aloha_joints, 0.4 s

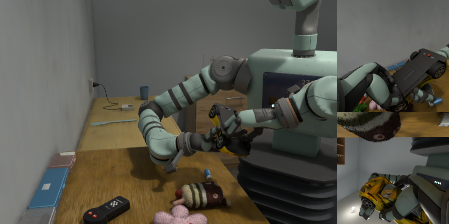R joints 39 56 -44 108 -22 65 -78, 409 -67 159, 28 68 67, -73 61 -32, 55, tips 10 5 104, 16 73 105, 3 73 105. L joints 84 55 -65 120 -118 39 -134, 429 -49 157, -18 -54 -82, -71 65 -28, 5, tips 15 -25 90, 15 -50 91, 5 -37 62. Torso joints 231. Camera 1019 190 397, -78 -56 -27, -58 81 0
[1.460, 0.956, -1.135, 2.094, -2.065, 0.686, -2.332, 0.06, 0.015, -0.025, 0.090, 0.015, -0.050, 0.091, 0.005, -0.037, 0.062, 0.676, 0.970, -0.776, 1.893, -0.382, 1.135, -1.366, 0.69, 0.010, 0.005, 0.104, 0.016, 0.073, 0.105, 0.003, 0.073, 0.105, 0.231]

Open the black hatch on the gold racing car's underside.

[1.519, 0.972, -1.149, 2.131, -2.167, 0.768, -2.290, 0.00, 0.015, -0.030, 0.089, 0.015, -0.045, 0.090, 0.005, -0.037, 0.057, 0.677, 0.971, -0.776, 1.894, -0.381, 1.134, -1.365, 0.51, 0.014, 0.056, 0.088, 0.017, 0.036, 0.095, 0.004, 0.049, 0.100, 0.232]
